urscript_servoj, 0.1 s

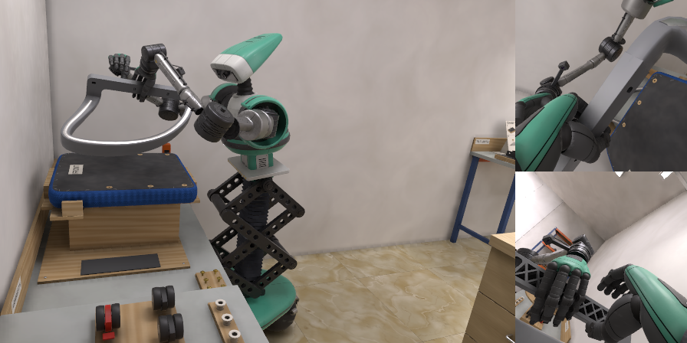R joints 82 34 -40 85 137 -57 -53, 533 -7 593, 6 84 -54, -5 54 84, 52, tips 15 14 125, 21 81 126, 4 82 125, -12 82 122, -28 84 109. L joints 104 41 -59 100 114 -75 -43, 473 24 522, 31 -21 -93, 21 97 -14, 0, tips 17 -40 121, 21 -50 125, 4 -47 121, -12 -47 122, -28 -49 109. Torso joints 203. Base. Camera 612 1533 739, -37 -88 -30, -93 35 10
servoj([1.4301, 0.5904, -0.6958, 1.4847, 2.3828, -1.0026, -0.9318]) # right
rq_move(116) # right
set_thumb([0.015, 0.014, 0.125]) # right
set_index([0.021, 0.081, 0.126]) # right
set_middle([0.004, 0.082, 0.125]) # right
set_ring([-0.012, 0.082, 0.122]) # right
set_little([-0.028, 0.084, 0.109]) # right
servoj([1.8196, 0.7168, -1.0377, 1.7446, 1.9946, -1.3062, -0.7533]) # left
rq_move(255) # left
set_thumb([0.017, -0.040, 0.121]) # left
set_index([0.021, -0.050, 0.125]) # left
set_middle([0.004, -0.047, 0.121]) # left
set_ring([-0.012, -0.047, 0.122]) # left
set_little([-0.028, -0.049, 0.109]) # left
set_torso([0.203])
set_base([0.000, 0.000, 0.0000])

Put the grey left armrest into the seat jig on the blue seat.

servoj([1.4234, 0.5654, -0.7338, 1.5091, 2.3578, -0.9452, -0.9448]) # right
rq_move(112) # right
set_thumb([0.015, 0.012, 0.125]) # right
servoj([1.8324, 0.7116, -1.0417, 1.7445, 1.9861, -1.3170, -0.7497]) # left
set_thumb([0.016, -0.052, 0.117]) # left
set_index([0.019, -0.032, 0.117]) # left
set_middle([0.004, -0.046, 0.121]) # left
set_little([-0.026, -0.045, 0.107]) # left
set_base([0.000, 0.000, 0.0001])
